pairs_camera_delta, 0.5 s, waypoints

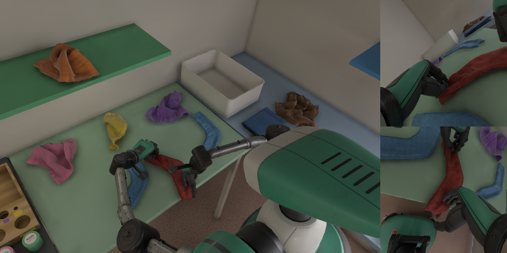R 0 246 1125, 8 91 42, -40 -36 85, 63, tips 15 7 124, 21 85 125, 4 86 125, -12 86 122, -28 89 109. L -156 124 1241, 22 31 92, -54 83 -15, 0, tips 15 -42 123, 21 -55 126, 4 -53 125, -13 -49 122, -27 -51 109. Base. Camera 1015, 9 -68 -72

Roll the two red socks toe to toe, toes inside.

R: position x=+25 y=-8 z=+16 rotation rx=+7.0 ry=-7.4 rz=-2.7 grip=+2 thumb thumb_x=+0 thumb_y=-1 thumb_z=+0 index index_x=-1 index_y=+3 index_z=+0 middle middle_x=+0 middle_y=+1 middle_z=+0 ring ring_x=+0 ring_y=+0 ring_z=+0 little little_x=+0 little_y=-1 little_z=+0 | L: position x=+4 y=+4 z=-1 rotation rx=+0.4 ry=-2.6 rz=-2.7 grip=+1 thumb thumb_x=+0 thumb_y=+3 thumb_z=+1 index index_x=+0 index_y=+1 index_z=+0 middle middle_x=+0 middle_y=+0 middle_z=-1 ring ring_x=+0 ring_y=+0 ring_z=+0 little little_x=+0 little_y=+0 little_z=+0 | base forward=+0 left=+0 turn_left=+0.0
